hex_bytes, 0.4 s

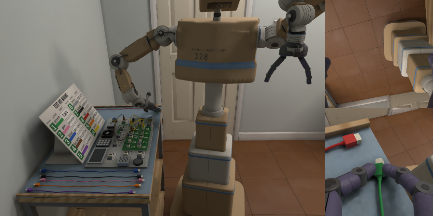R -72 756 1483, 46 63 62, 85 -12 -51, 6, tips 0 -12 145, 0 11 146. L 466 356 912, 0 100 0, -96 0 27, 126, tips 0 75 146, 0 -74 147. Base. Camera 772, -2 45 89, 100 5 0

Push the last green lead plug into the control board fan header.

9857D663B8097F3806FFF80077186D8008A08B3800800800800800800000800800800800800800800800800
